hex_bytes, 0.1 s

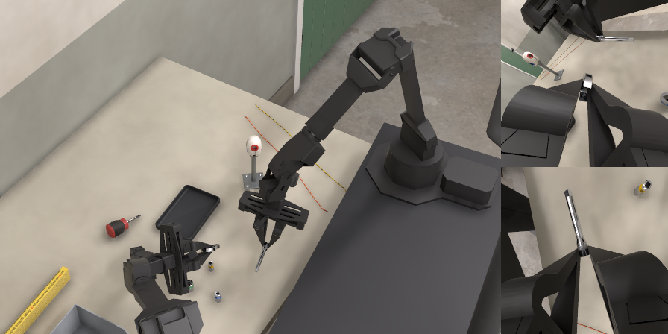R 36 1453 1177, -13 98 -14, -94 -7 34, 11. L -97 1431 1138, 69 39 61, 11 78 -61, 7. Camera 2268, 0 72 70, 100 0 0

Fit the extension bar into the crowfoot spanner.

7E588F7C179475869FE747F77FA814800800800F70
